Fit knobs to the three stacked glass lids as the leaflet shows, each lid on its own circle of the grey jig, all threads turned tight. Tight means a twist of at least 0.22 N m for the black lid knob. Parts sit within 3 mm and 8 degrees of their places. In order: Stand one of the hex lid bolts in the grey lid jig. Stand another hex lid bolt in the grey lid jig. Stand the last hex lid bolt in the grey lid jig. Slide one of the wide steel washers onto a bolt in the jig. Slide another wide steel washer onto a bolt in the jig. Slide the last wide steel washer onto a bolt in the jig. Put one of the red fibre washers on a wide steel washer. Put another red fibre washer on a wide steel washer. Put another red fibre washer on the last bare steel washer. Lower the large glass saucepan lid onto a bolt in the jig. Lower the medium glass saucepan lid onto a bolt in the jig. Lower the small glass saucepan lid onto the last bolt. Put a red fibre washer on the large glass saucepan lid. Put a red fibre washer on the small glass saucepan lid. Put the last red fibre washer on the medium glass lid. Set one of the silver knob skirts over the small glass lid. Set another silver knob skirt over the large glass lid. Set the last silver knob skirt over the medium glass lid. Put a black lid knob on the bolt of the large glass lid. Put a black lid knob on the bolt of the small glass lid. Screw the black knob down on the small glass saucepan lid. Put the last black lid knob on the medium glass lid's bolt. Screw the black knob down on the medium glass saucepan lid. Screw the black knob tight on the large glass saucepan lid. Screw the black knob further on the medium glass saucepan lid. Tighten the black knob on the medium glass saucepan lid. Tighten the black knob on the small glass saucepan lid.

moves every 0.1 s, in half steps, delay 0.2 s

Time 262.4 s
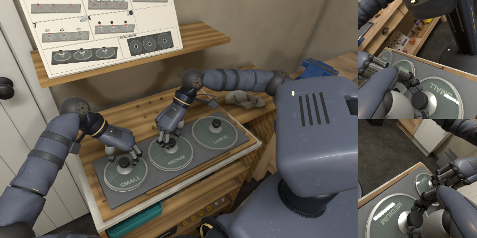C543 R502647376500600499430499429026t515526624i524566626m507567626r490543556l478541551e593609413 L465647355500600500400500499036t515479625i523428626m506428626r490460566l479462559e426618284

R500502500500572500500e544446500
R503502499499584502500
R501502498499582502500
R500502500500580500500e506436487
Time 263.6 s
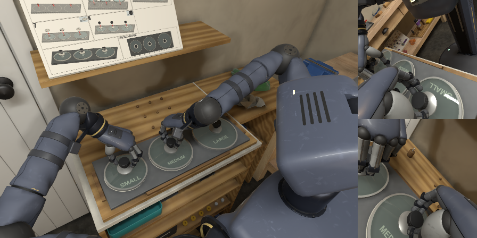C543 R501647376498600500439499579026t514526624i524566626m507567626r490543556l478541551e581580404 L465647355500600500400500499036t515479625i523428626m506428626r490460566l479462559e426617284

R500502500501580498500t501506499i500497499m499497499
R501502498501542498500t500501500i500501500m500500501
Rt500499500i500502500m500501500
Rt501497500i500503500m500503500
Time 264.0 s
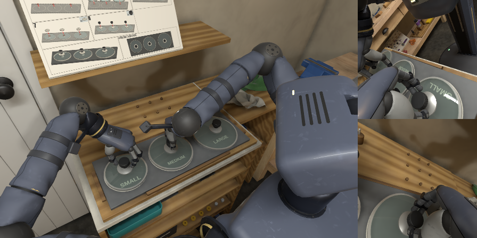C543 R501647376498600502490498599027t513526624i524567626m506568626r490543556l478541551e567578397 L465647355500600500400500499036t515479625i523428626m506428626r490460566l479462559e426617284

Rt501496500i500504500m500504499
R500500500t501496500i500505500m500504500r500499502l500500502
Rt500498500i500503500m500502500r501497503l500499504
R500498500500474500500t500499500r500499505l500499503 L500500500500476500500
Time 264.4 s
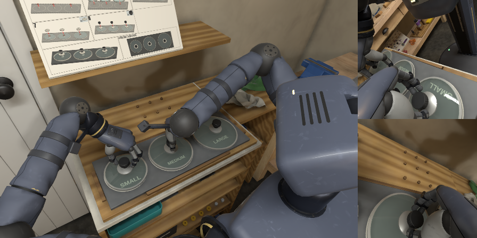C543 R501647376499600501490499600035t514522624i524571626m506572626r490543556l478541552e567578397 L465647355500600500400500499036t515479625i523428626m506428626r490460566l479462559e426617284

R500500500498430499500r500499503l501498505 L500500500500434500500
R503500499498396499500t501500500r500500502l501500503e591516547 L501500498500406500500
R503500499500384500500r500500502l501500502 L503498499502398501500
R502498501500386500500r500500502l500500502e604534542 L502498501502400501500
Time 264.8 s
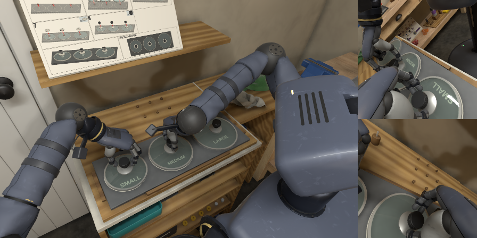C543 R501648376500600500449500586037t514521624i524573626m506573626r490541561l478540557e577580402 L465648355500600499408500460036t515479625i523428626m506428626r490460566l479462559e425617274

R502500501500390500500r500500502 L500500500501408498500
R500500500499398502500r500500502e572526519 L498500499501418498500
R499498502499410502500r500500502 L500500500502424501500
R499498502499418502500r500500502l501500501 L501498498502426501500
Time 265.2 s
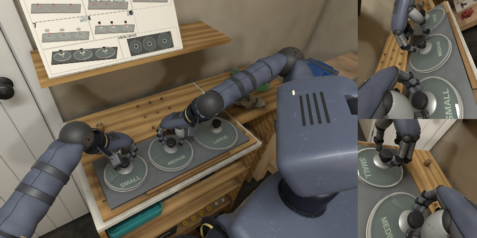C543 R502648376500600500403500523037t515521624i524573626m506573626r490541563l478540559e596586409 L465647355500600499454500411036t515479625i523428626m506428626r490460566l479462559e426615261

R499500502497420501500 L501498498500426500500
R499500502497420501500r500499501e495576517 L500500500500422500500e497486523
R499500502500414500500e473602516 L501502503500414500500
R500502500500404500500e447600507 L501500503500406500500
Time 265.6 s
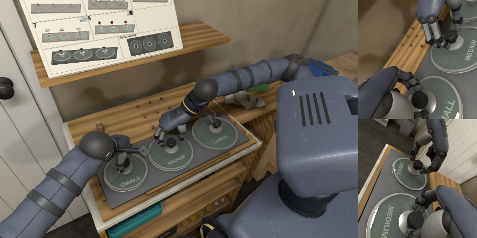C543 R502647376500600499407500464037t515521624i524573626m506573626r490541565l479539560e599597412 L465647354500600500508500400036t515479625i523428626m506428626r490460566l479462559e426613262

R500502500500394500500 L500500500500398500500
R500500500502388501500t500502500i500497500m500497500 L500500500500394500500t500498500i500503500m500502500
R498498499502416501500t500505500i500494500m500494500 L500500500500424500500t500494500i500506500m500506500e509482587
Rt500505500i500494500m500494500 L500500500497466501500i500507500
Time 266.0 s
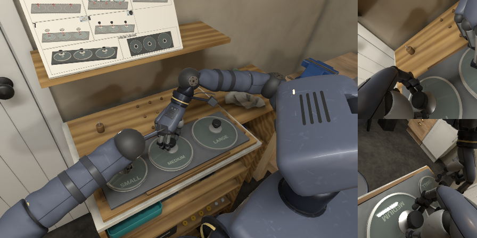C543 R502647376500600500457500410036t515521624i524572626m506572626r490540566l479539560e585613412 L465647355500600501573500431035t515478625i523428626m506428626r490460566l479462559e426610281

R501500498501492498500t500505500i500494500m500494500 L501498498497492501500t500495500i500507500m500506500
Rt500499500i500498500m500494500 Lt500499499i500502499m500501499
R500500500t500504499i499497499m500498499 Lt500494499i500504499m500502499l500499500
R499500502500502500500t501509498i499496499m500497498r500501498l500500498 L500500500500502500500t501489497i499505498m500504498r500500498l500499498
